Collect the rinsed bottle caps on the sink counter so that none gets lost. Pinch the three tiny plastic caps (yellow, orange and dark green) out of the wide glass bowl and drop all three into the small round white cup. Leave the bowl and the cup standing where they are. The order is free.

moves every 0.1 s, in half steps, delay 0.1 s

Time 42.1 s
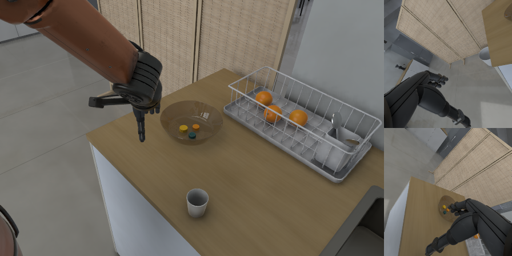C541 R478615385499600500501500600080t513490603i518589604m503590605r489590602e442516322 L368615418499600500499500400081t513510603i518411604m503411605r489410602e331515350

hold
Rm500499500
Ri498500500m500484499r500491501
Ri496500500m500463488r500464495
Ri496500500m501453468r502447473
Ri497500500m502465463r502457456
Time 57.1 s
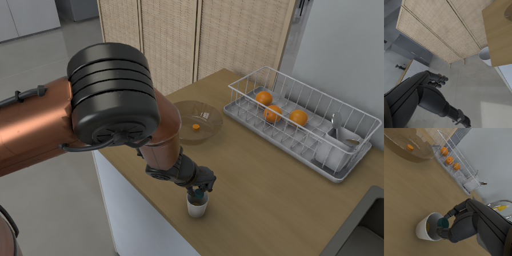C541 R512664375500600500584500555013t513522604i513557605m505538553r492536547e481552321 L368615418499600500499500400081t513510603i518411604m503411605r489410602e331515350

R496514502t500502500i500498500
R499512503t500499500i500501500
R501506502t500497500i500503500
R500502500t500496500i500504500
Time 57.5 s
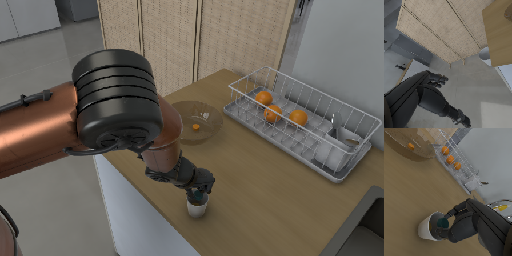C541 R511666375500600500584500555014t513521605i512558605m505538553r492536547e482554321 L368615418499600500499500400081t513510603i518411604m503411605r489410602e331515350

hold
Rt500497500m500499503r500499503
Ri500501500m500500505r500498505
R498498501t500496500i500504500m500500505r500498506
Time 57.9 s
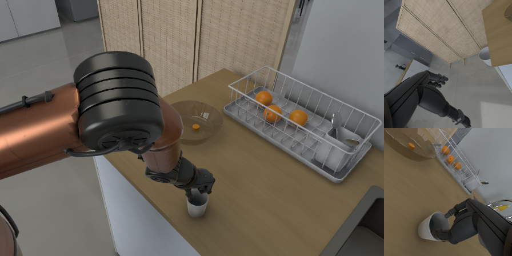C541 R511666375500600500584500555019t513517605i512561605m505537554r492536548e482555321 L368615418499600500499500400081t513510603i518411604m503411605r489410602e331515350

R500486509m500500505
R501474522503502501500t500497500m500499504r500500503
R501470546508506503500r500500502
R501472570513508505500
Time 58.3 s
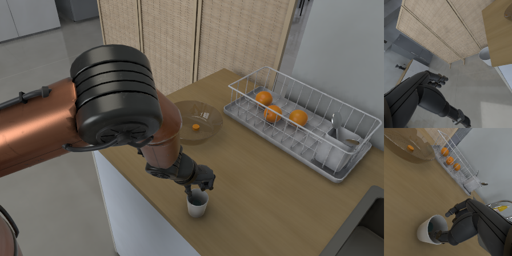C541 R511664378500600501584500554024t512514605i512565605m505537561r492534554e481553323 L368615418499600500499500400081t513510603i518411604m503411605r489410602e331515350

R501482585517510508500m500500501
R502492593517512508500
R502496598517512508500
R503498599517512508500
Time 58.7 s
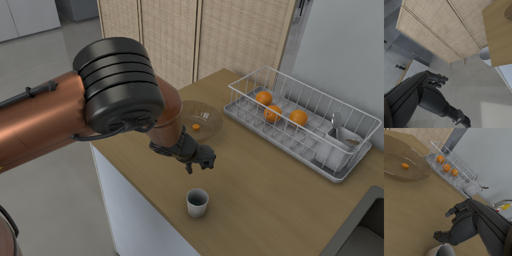C541 R512660395495599512588498548025t512513605i512565605m505536562r492534555e481554330 L368615418499600500499500400081t513510603i518411604m503411605r489410602e331515350

R502500598518512507500
R500502598518512505500
R501502596518512505500
R502502598518512507500
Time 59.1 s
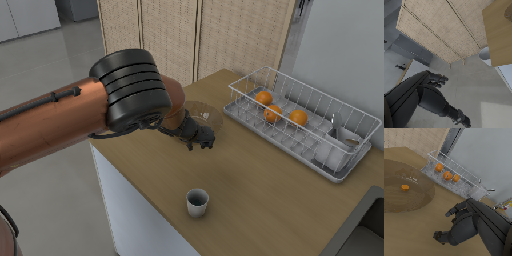C541 R512660417492596525592498539025t512513605i512565605m505536562r492534555e482563340 L368615418499600500499500400081t513510603i518411604m503411605r489410602e331515350

R502504598517512508500e489546560
R501508596516512506500e486550561
R500520592518512505500e485562555
R501532585518512505500
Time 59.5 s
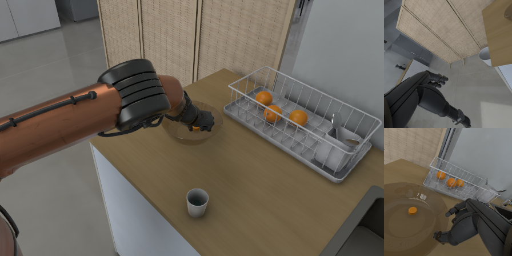C541 R512661439489592538595499531025t512513605i512565605m505536562r492534555e480573352 L368615418499600500499500400081t513510603i518411604m503411605r489410602e331515350

R502540569513510505500
R501540552511508504500
R501534532
R500524520
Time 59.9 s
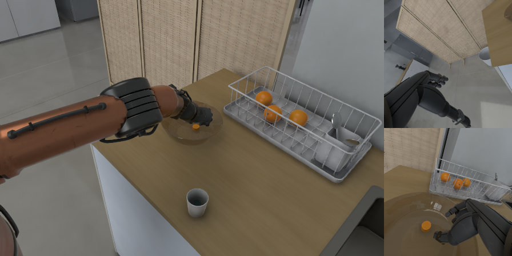C541 R512669455488587548597500523025t512513605i512565605m505536562r492534555e476588363 L368615418499600500499500400081t513510603i518411604m503411605r489410602e332515350

R501512508
hold
hold
R499498498
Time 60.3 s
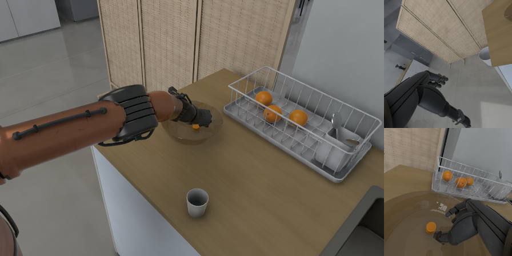C541 R513672458488587548597500523025t512513605i512565605m505536562r492534555e474593366 L368615418499600500499500400081t513510603i518411604m503411605r489410602e332515350

hold
R498502501
R498512510
R495524518
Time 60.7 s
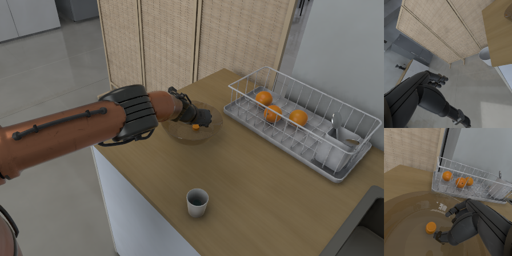C541 R512672458489587548597500523025t512513605i512565605m505536562r492534555e474593366 L368615418499600500499500400081t513510603i518411604m503411605r489410602e332515350

R493536523
R493542523
R496536515
R498524510
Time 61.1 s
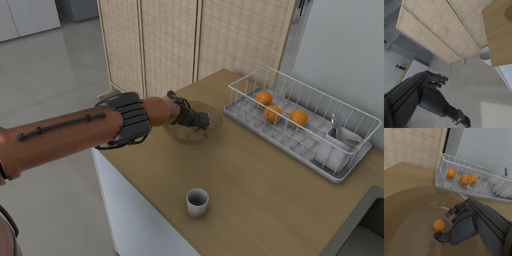C541 R511679462488587548597500523025t512513605i512565605m505536562r492534555e469602371 L368615418499600500499500400081t513510603i518411604m503411605r489410602e332515350

R500512504
hold
hold
hold
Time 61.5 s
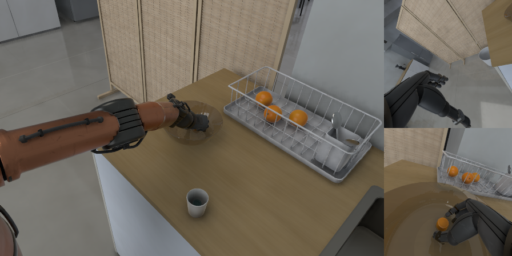C541 R511682463488587549597500523025t513513605i512565605m505536562r492534555e466606372 L368615418499600500499500400081t513510603i518411604m503411605r489410602e332515350

Rt499511500i500489500
Rt500506499i501494499m500500499
Rt500514498i501488498m500500497r500500498
Rt500518495i502484495
R500494500m500500497r500500498
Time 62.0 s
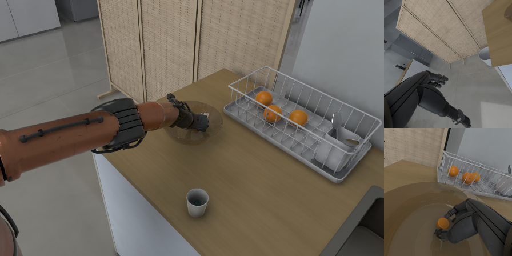C541 R511682463488587549597500523014t514520604i513557604m505536561r492534555e466606372 L368615418499600500499500400081t513510603i518411604m503411605r489410602e332515350

R499478498m500500497r500500498
R501456497t501511497i502488497r500500498
R502434495t501506499i501493499m500500497r500500498
R500420480497500499500t501504499i501495499r500500498
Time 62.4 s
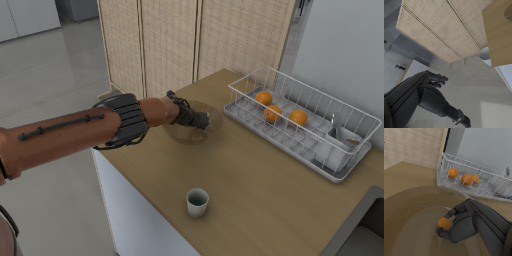C541 R511678463489587548597500523011t513522604i513556604m505537557r492534552e468601371 L368615418499600500499500400081t513510603i518411604m503411605r489410602e332515350

R499414459493502499500m500500497r500500498
R499426435488502499500t501506499i501494499r500500498
R499450410487502499500t501508498i501492498m500501498r500501498e531412438
R500474397486502498500t501510498i501491498e529430432
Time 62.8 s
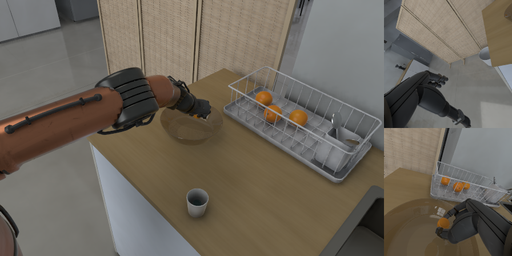C541 R511661455490589545598500522013t513521604i513556605m505537554r492534549e475581364 L368615418499600500499500400081t513510603i518411604m503411605r489410602e332515350

R500490393486502498500t501512497i501489497m500501499r500501499
R499498391487502499500t501513497i501487497r500501499
R499498391487502499500t501514496i502486495
R501498390486502498500
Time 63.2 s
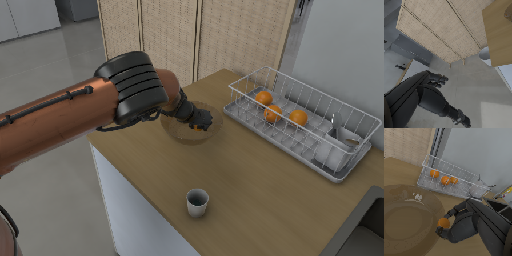C541 R511658432493593536598500520012t514522604i513556605m505538553r492535548e480568350 L368615418499600499499499400081t513510603i518411604m503411605r489410602e331515350

R501500390486502498500t501516496i502484495
R500500393486502498500i502485496
R500498393486502498500t501514497i501488497
R500500393487504499500t501508498i501492498
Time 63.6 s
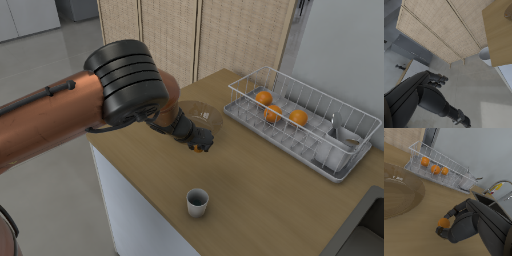C541 R512658408495596526598500519012t514522604i513556605m505538553r492536547e481558338 L368615418499600500499500400081t513510603i518411604m503411605r489410602e331515350

R500502393487504499500t501506499i501493499
R500506402488502499500
R499514415490502498500
R498520437493500499500i501493498
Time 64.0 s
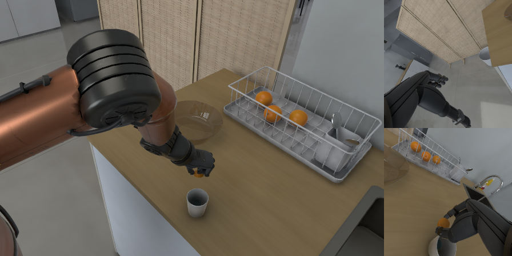C541 R512658385497598517599500516013t514522604i513556605m505538553r492536547e479551328 L368615418499600500499500400081t513510603i518411604m503411605r489410602e331515350

R500522461496500500500
R499518478
hold
hold
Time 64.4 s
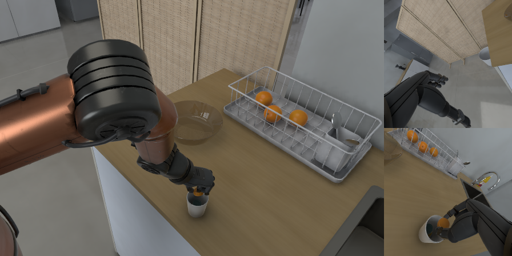C541 R512663375498599514599500516013t514521605i513556605m505538553r492536547e481552323 L368615418499600500499500400081t513510603i518411604m503411605r489410602e331515350

R500498500
hold
hold
R503508501t500506499i500495499
R503516503t500502500i500498500
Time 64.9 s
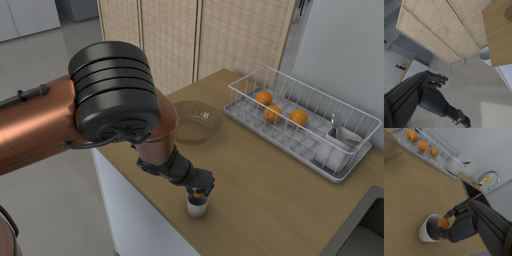C541 R512663375498599514599500516013t514521605i513556605m505538553r492536547e481552323 L368615418499600500499500400081t513510603i518411604m503411605r489410602e331515350

R502516504t500499500i500501500
R501510502t500497500i500503500
Rt500495500i500505500
hold
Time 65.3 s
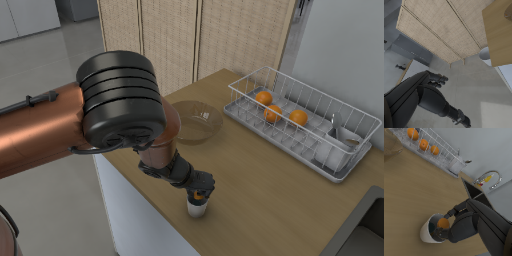C541 R512666375498599514599500516016t514519605i513558605m505538553r492536547e482555323 L368615418499600500499500400081t513510603i518411604m503411605r489410602e331515350

Rm500499503r500499503
Rt499499500m500500505r500498505
R500496500t499496500i500505500m500500505r500498505
R500484500t499484500i500517500m500500505r500499505
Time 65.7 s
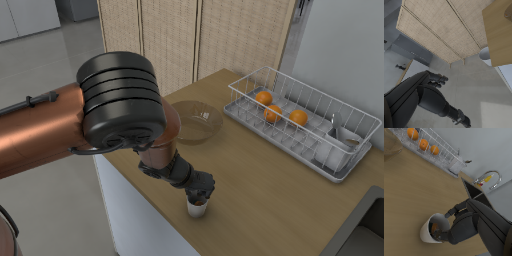C541 R512666375498599514599500516021t514516605i513562605m505537555r492535550e482556323 L368615418499600500499500400081t513510603i518411604m503411605r489410602e331515350

R500468500t500483500i500518500m500499504
R500448500m500499504
R497432499t500494499
R497420499
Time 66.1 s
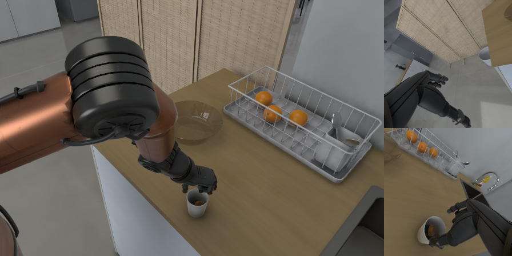C541 R512659375498599514599500516045t513500605i513579606m505536561r492534555e479549323 L368615418499600500499500400081t513510603i518411604m503411605r489410602e331515350

R500416500
R499426503
R500440500
R502456499
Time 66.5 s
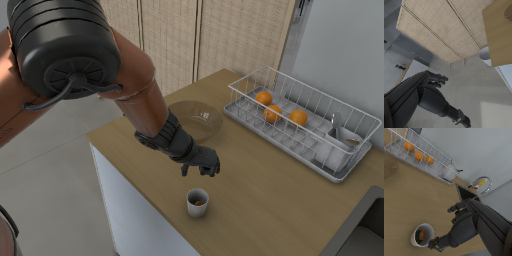C541 R512643375498599514599500516048t513498604i513581605m505536562r492534555e469535323 L368615418499600500499500400081t513510603i518411604m503411605r489410602e331515350

R500470500
R500486500
hold
hold
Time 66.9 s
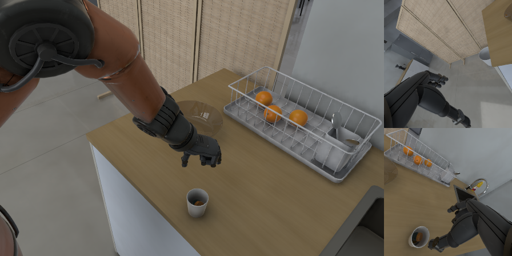C541 R512636375498599514599500516048t513498604i513581605m505536562r492534555e464530323 L368615418499600500499500400081t513510603i518411604m503411605r489410602e331515350

hold
hold
hold
hold
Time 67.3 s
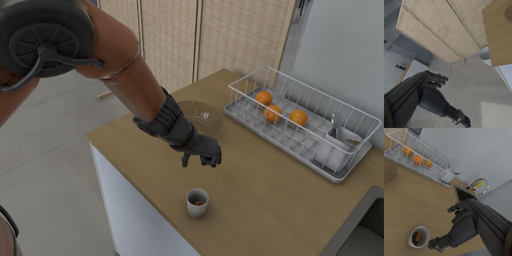C541 R512636375498599514599500516048t513498604i513581605m505536562r492534555e464530323 L368615418499600500499500400081t513510603i518411604m503411605r489410602e331515350

hold
hold
hold
hold
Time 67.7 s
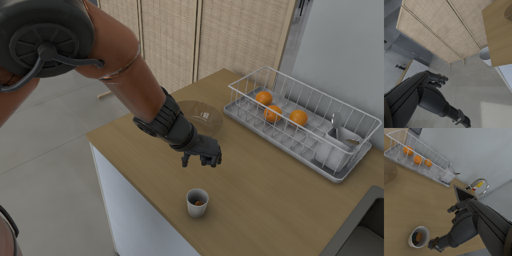C541 R512636375498599514599500516048t513498604i513581605m505536562r492534555e464530323 L368615418499600500499500400081t513510603i518411604m503411605r489410602e331515350

done
